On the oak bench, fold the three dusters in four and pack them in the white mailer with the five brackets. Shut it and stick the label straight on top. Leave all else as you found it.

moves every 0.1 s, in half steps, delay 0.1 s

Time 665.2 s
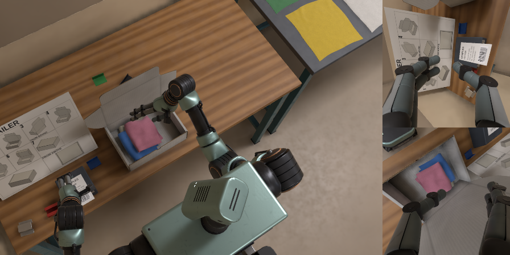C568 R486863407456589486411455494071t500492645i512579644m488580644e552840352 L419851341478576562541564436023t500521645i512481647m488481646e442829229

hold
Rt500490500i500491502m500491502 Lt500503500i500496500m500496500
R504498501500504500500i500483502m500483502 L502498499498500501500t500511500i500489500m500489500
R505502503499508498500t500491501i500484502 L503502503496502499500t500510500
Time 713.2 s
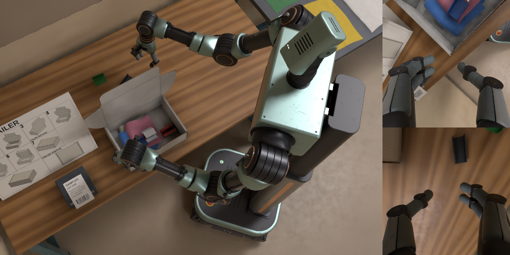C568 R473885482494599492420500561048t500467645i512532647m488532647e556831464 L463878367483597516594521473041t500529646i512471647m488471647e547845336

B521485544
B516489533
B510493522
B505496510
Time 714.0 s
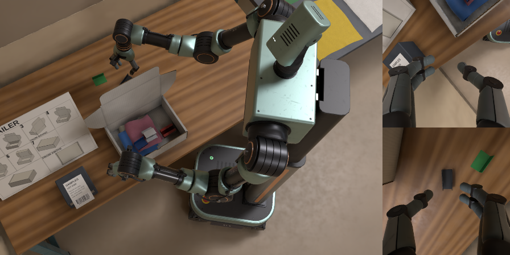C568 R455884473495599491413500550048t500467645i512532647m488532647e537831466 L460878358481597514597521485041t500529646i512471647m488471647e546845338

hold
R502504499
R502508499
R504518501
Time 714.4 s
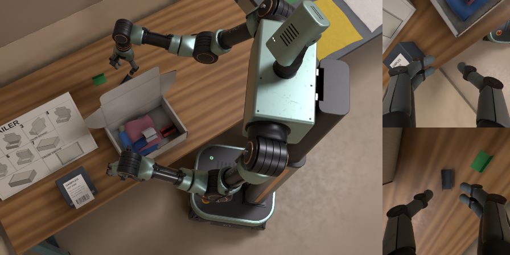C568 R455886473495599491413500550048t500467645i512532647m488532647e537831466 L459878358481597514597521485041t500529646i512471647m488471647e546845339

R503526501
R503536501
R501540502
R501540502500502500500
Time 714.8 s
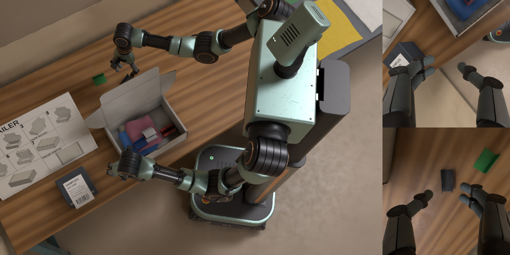C568 R455893473495599491413500550048t500467645i512532647m488532647e537831466 L460878358481597514597521485041t500529646i512471647m488471647e546845339

R501540502
R502540499
R502542499
R502542499
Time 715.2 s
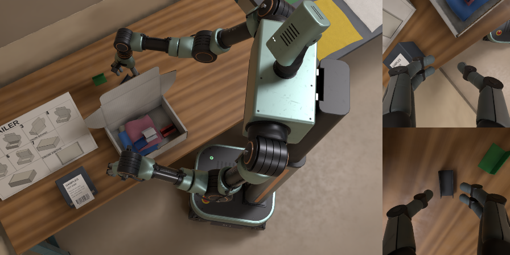C568 R455901474495599491414501551048t500467645i512532647m488532647e536830467 L459878358481597514597521485041t500529646i512471647m488471647e546845339

R502540499
R502538499
R502530499
R504522499
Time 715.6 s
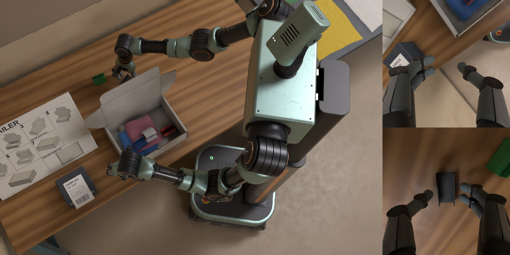C568 R455911474495599491414501551048t500467645i512532647m488532647e532827467 L459878358481597514597521485041t500529646i512471647m488471647e546845339

R502512499
hold
hold
hold
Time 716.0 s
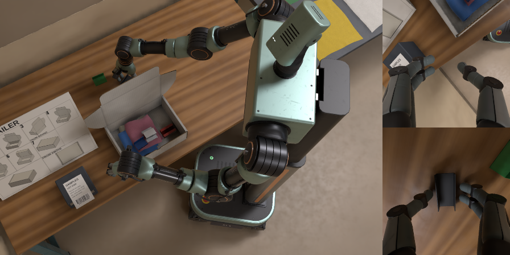C568 R454913474495599491414500551048t500467645i512532647m488532647e531826467 L460878358481597514597521485041t500529646i512471647m488471647e546845338

R504498501t500505500i500495500m500495500
hold
Rt500505500i500495500m500495500
Rt500505500i500494500m500495500
Rt500505500i500494500m500495500
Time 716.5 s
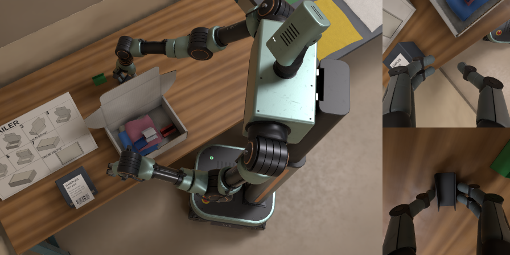C568 R455913474495599491414500551037t500473646i512527647m488526647e531826467 L460878358481597514597521485041t500529646i512471647m488471647e546845338

Rt500505500i500494500m500495500
Rt500505500i500494500m500495500
Rt500503499i500497499m500498499
Rt500508497i500493498m500494498
Rt500514495i500489496m500490497
Rt500516494i500488496m500488496
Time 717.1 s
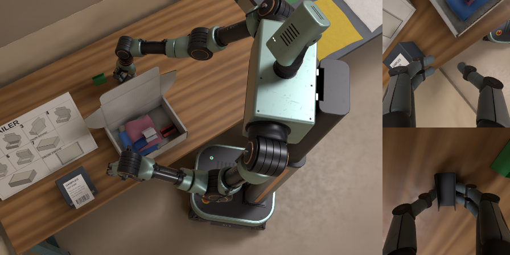C568 R455913474495599491414500551030t500476645i512523647m488523647e531826467 L459878358481597514597521485041t500529646i512471647m488471647e546845339

Ri500487496
hold
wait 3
R502486499
R503474501
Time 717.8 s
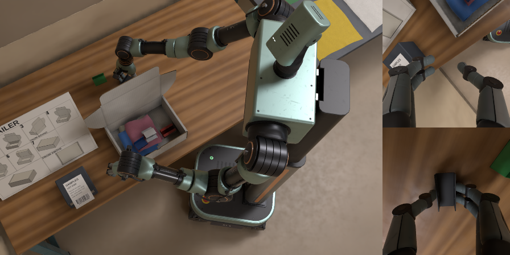C568 R455912474495599491414500551029t500477645i512522647m488522646e532826467 L459878358481597514597521485041t500529646i512471647m488471647e546845338

R506456504
R509442510
R520434521500498500500
R528434535500496500500
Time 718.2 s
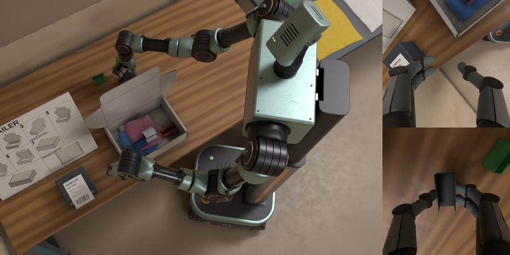C568 R455903475495599491414500551029t500477645i512522647m488522646e535829467 L459878358481597514597521485041t500529646i512471647m488471647e546845338

R540440550
R547448560500496500500
R552458563
R552466563499496498500
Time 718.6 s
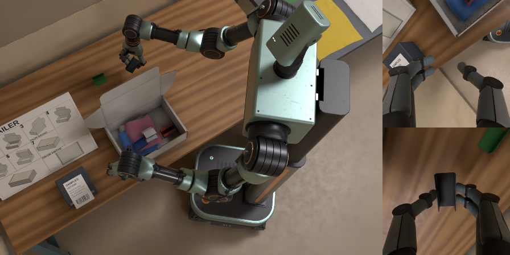C568 R464892486494599491412499548029t500477645i512522647m488522646e544834473 L460878358481597514597521485041t500529646i512471647m488471647e546845338

R552474561497498499500
R553478560498498501500
R557478564498498501500
R559480565498498501500
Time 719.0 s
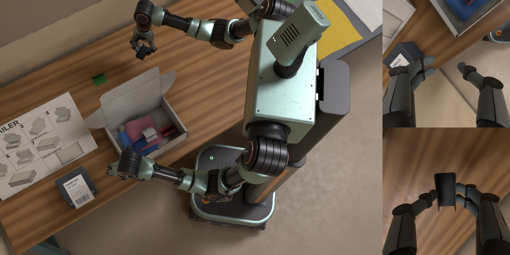C568 R475886499494599490411500546029t500477645i512522647m488522646e554836485 L459878358481597514597521485041t500529646i512471647m488471647e546845338

R559484565498498501500
R561486564498498501500
R555488560498498501500
R551492553498498501500
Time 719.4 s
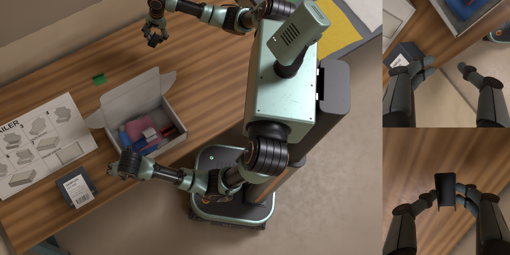C568 R488883514494599489411500545029t500477645i512522647m488522646e569832502 L460878358481597514597521485041t500529646i512471647m488471647e546845338

R537496536
R524496522
R511496509
hold
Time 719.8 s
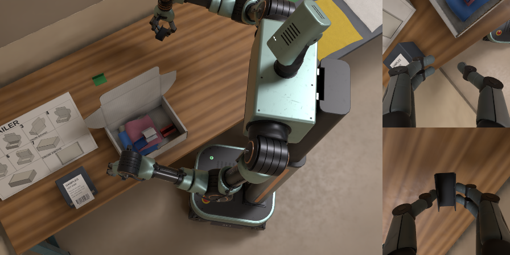C568 R494883520494599488410500545029t500477645i512522647m488522646e575829508 L460878358481597514597521485041t500529646i512471647m488471647e546845338

hold
hold
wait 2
R501498497
hold
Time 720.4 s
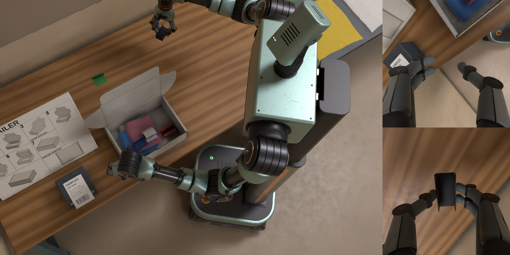C568 R494883520494599488410500545029t500477645i512522647m488522646e575829508 L460878358481597514597521485041t500529646i512471647m488471647e546845339

hold
hold
B500502498
B499508493
B499518485
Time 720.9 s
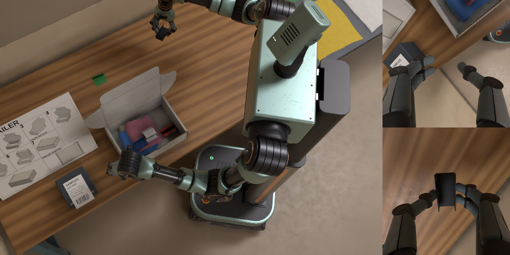C568 R494883520494599488411500545029t500477645i512522647m488522646e575829508 L459878359481597514597521485041t500529646i512471647m488471647e546845338

B499528477
B499537468
B499544462
B499552455
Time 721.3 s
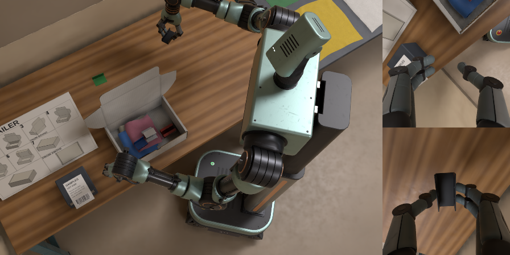C568 R502883514493599488414500552029t500477645i512522647m488522646e581829499 L455878356482597515595521478041t500529646i512471647m488471647e541845331

B499557450
B499564444
B500567442
B500571438
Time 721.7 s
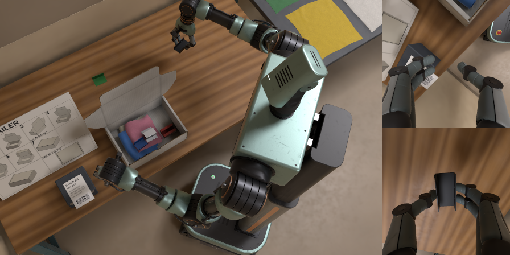C568 R517883503491599489423500564029t500477645i512522647m488522646e592829476 L447878353485597517591521464041t500529646i512471647m488471647e529845316

B500572437
B499573437
B500572437
B500568440
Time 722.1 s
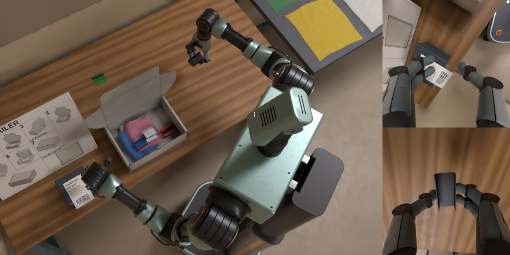C568 R533883485489599491436500577029t500477645i512522647m488522646e601829446 L436878351488597520583521448041t500529646i512471647m488471647e510845300

B500564444
B499560448
B499555452
B499547458
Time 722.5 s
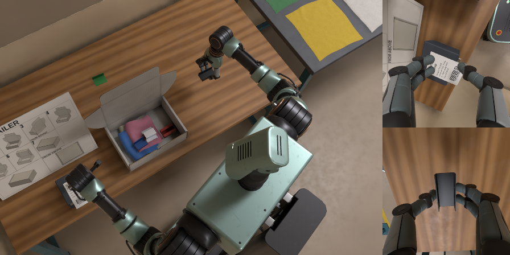C568 R543883467488599493449500586029t500477645i512522647m488522646e605829417 L427878351492597522573521435041t500529646i512471647m488471647e491845288

B499540465
B499530474
B499522481
B499512489
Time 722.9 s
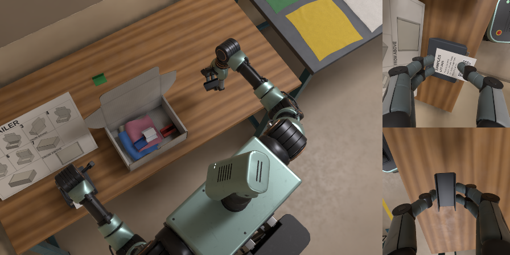C568 R548883456488599495458500591029t500477645i512522647m488522646e604829397 L420879351494597523566521428041t500529646i512471647m488471647e476845282

hold
hold
hold
hold
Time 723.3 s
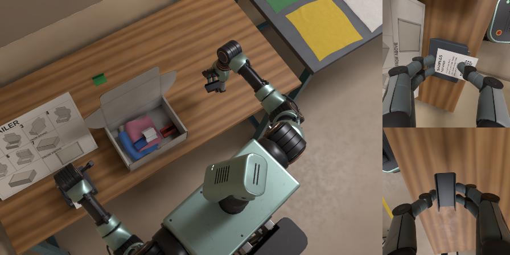C568 R549883455488599494459500591029t500477645i512522647m488522646e605829395 L421878352494597522566521428041t500529646i512471647m488471647e475845282

hold
hold
R493496492
R483496487502498499500
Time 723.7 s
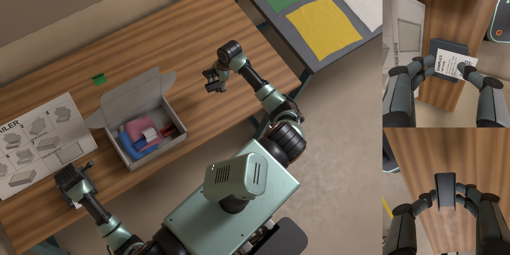C568 R548883455488599494459500591029t500477645i512522647m488522646e604829395 L421878352494597523566521428041t500529646i512471647m488471647e475845282

R467498477504496501500
R452498469504494501500
R439498461504494501500
R429498456507492502500
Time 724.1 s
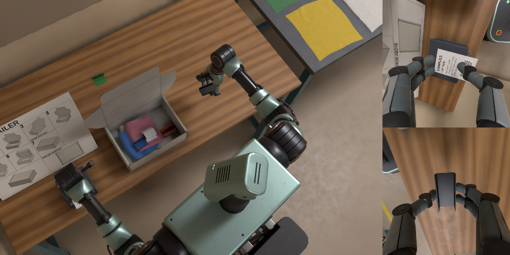C568 R541883451488599496456498590029t500477645i512522647m488522646e600832393 L421878352494597522566521428041t500529646i512471647m488471647e475845282

R424498455507492502500
R424498455506492500500
R427500457506492500500
R427500457507492502500
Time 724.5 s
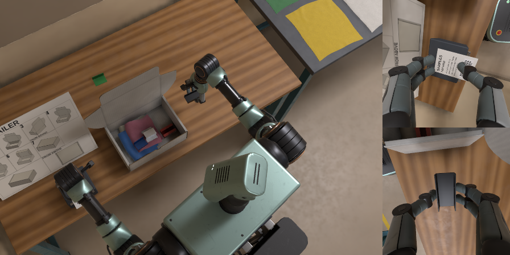C568 R523884441487599501450493586029t500477645i512522647m488522646e583841382 L421878352494597522566521428041t500529646i512471647m488471647e475845282

R427500459504494501500
R423502458503494501500
R424504460503494501500
R427502463
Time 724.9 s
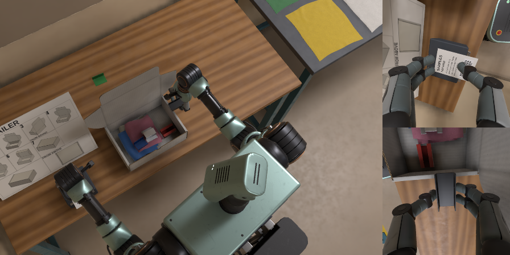C568 R509884434486599502447491584029t500477645i512522647m488522646e572843376 L421878352494597522566521428041t500529646i512471647m488471647e475845282

R432502466501496502500
R441502469501496502500
R460502480
R477500487
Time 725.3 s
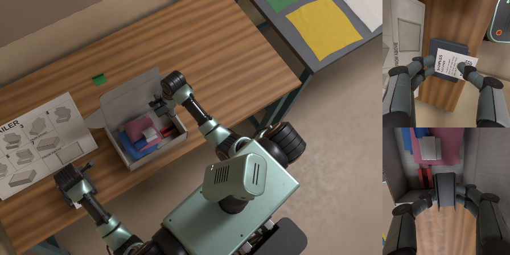C568 R495885427486599503445490583029t500477645i512522647m488522646e559842369 L420878351494597523566521428041t500529646i512471647m488471647e475845282

R489498493
hold
hold
hold
hold
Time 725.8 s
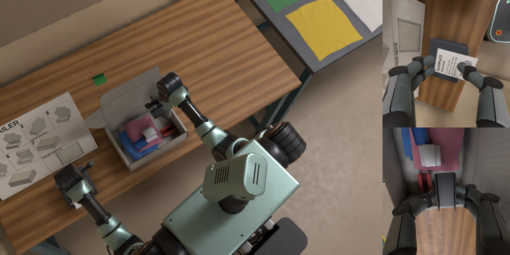C568 R493886426485599503445489583029t500477645i512522647m488522646e555841367 L421878351494597523566521428041t500529646i512471647m488471647e475845282

hold
R504498501
hold
R504498501
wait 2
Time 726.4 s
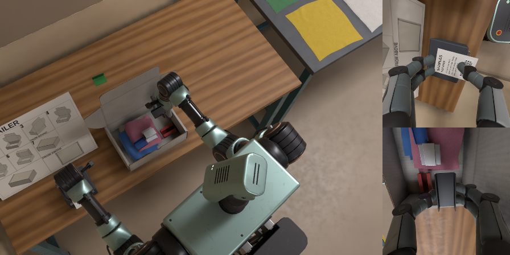C568 R494886427485599503445490583029t500477645i512522647m488522646e556841368 L421878351494597523566521428041t500529646i512471647m488471647e475845282

R499502498
R499510498
R500522500499498498500
R500534500
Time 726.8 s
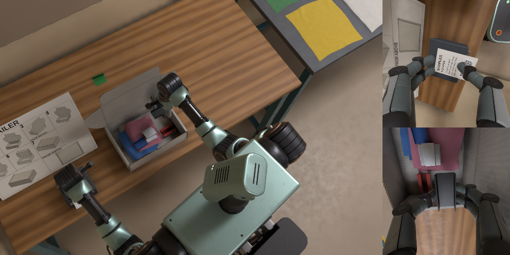C568 R493887427486599503444490583029t500477645i512522647m488522646e556841368 L421878351494597523566521428041t500529646i512471647m488471647e475845282

R499544503
R498550501497500499500
R500550500
R500550500497500499500
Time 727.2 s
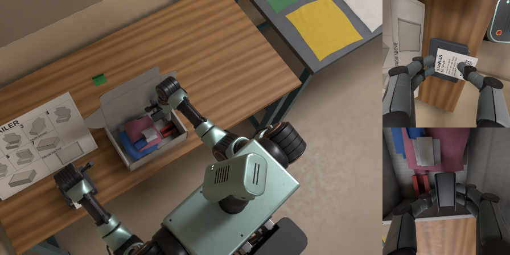C568 R493897427487599501444492582029t500477645i512522647m488522646e556841369 L421878351494597523566521428041t500529646i512471647m488471647e475845282

R502548499497500499500
R500538500
R500526500
R501514497500500500500
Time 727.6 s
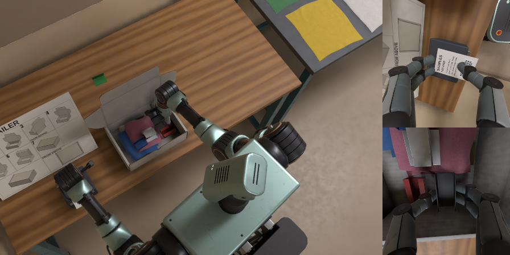C568 R493908427488599500444494582029t500477645i512522647m488522646e555840371 L421878352494597523566521428041t500529646i512471647m488471647e475845282

R501504497
R501500497
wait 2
R502498499
R502500499
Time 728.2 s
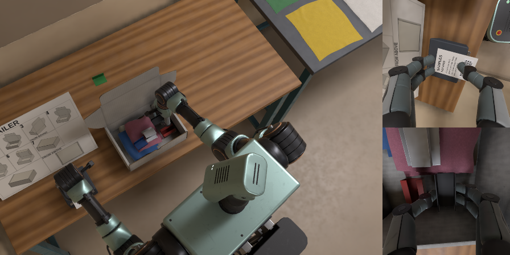C568 R493908427488599500444494582029t500477645i512522647m488522646e555840371 L421878351494597523566521428041t500529646i512471647m488471647e475845282

R502502499
R502504499
R502508499498500501500t500514496i500486495
R502510499
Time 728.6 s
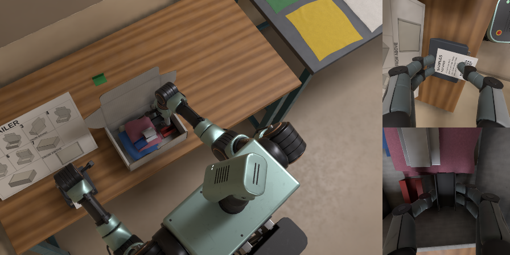C568 R493910427488599499444494582029t500477645i512522647m488522646e555840371 L421878351494597523566521428041t500529646i512471647m488471647e475845282

R504510499
R504508499
R501506497
R502504499
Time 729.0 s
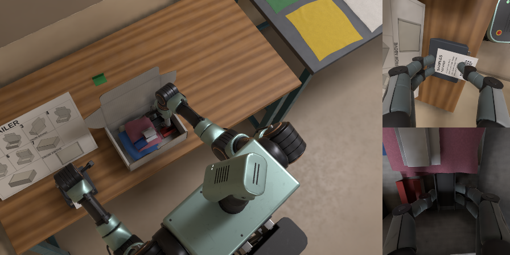C568 R493912427488599499444494582029t500476645i512522646m488522646e555840372 L421878351494597523566521428041t500529646i512471647m488471647e475845282

R502496499
hold
hold
R501498497
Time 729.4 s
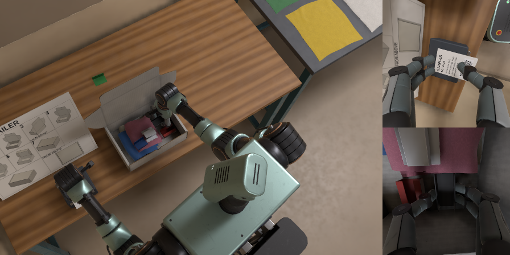C568 R493912428488599499444494582029t500476645i512522646m488522646e555840372 L420878352494597522566521428041t500529646i512471647m488471647e475845282

hold
hold
Rt500513496i500490497m500491498
Rt500506499i500496499m500496500
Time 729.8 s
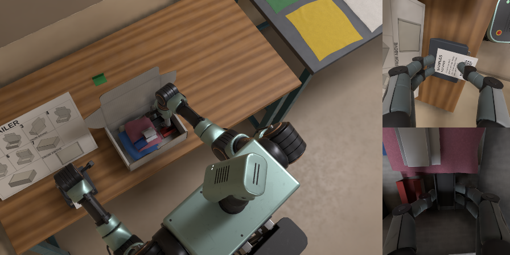C568 R493912427488599499444494582029t500476645i512522646m488522646e555840372 L421878351494597523566521428041t500529646i512471647m488471647e475845282

R500498500t500499500i500501500m500501500
Rt500498500i500502500m500502500
Rt500497500i500502500m500503500
hold
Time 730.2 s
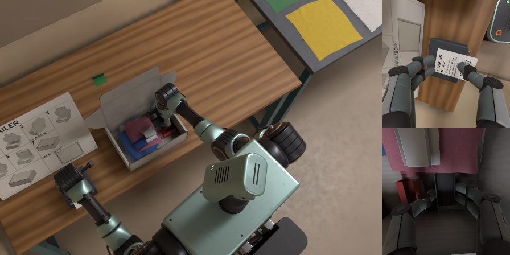C568 R493912427488599499444494582033t500474646i512524647m488524647e555840372 L421878351494597523566521428041t500529646i512471647m488471647e475845282

hold
Ri500501500
Ri500502500
Rm500501500
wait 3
R502492499
R502482499
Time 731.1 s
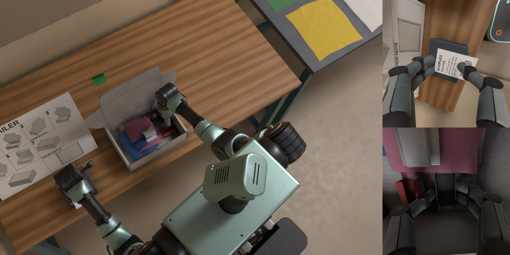C568 R493912427488599499444494582037t500472646i512526647m488526647e555840372 L421878351494597523566521428041t500529646i512471647m488471647e475845282

R502464499
R503448497
R503428497
R504414494503502501500
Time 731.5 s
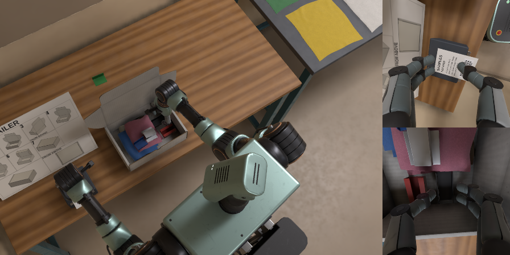C568 R493903427488599499444494582037t500472646i512526647m488526647e555840371 L421878351494597523566521428041t500529646i512471647m488471647e475845282

R510414492505502503500
R516424491506502504500
R526446496503508503500
R535470505499516503500
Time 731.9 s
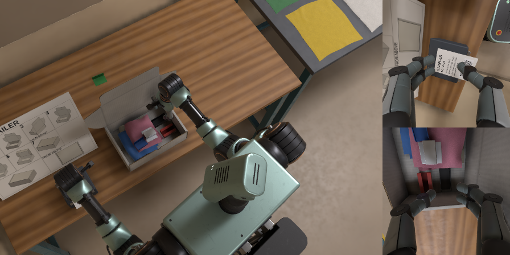C568 R496886426485599503447489584037t500472646i512526647m488526647e558842367 L421878351494597523566521428041t500529646i512471647m488471647e475845282

R554486518496522501500
R574490533496526501500
R587494541496526501500
R590494544496526501500
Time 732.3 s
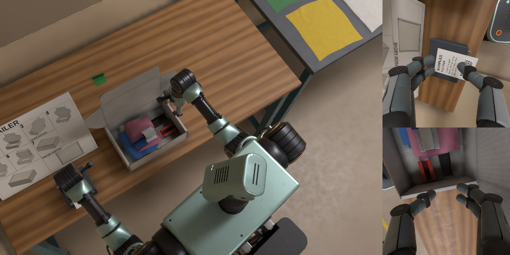C568 R507884431485599503460491591037t500472646i512526647m488526647e567844371 L420878351494597523566521428041t500529646i512471647m488471647e475845282

R562494530498518501500
R527496512
hold
hold
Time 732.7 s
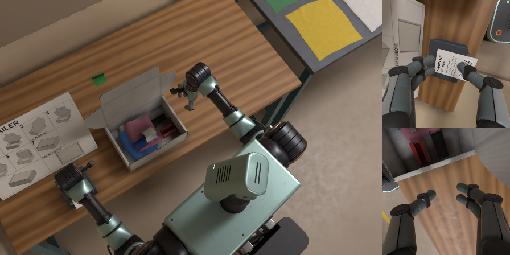C568 R518883436484599504470492595037t500472646i512526647m488526647e580843377 L421878352494597522566521428041t500529646i512471647m488471647e475845282

hold
hold
R535498516498512501500t500506500i500495500m500495500
R566500533496522501500
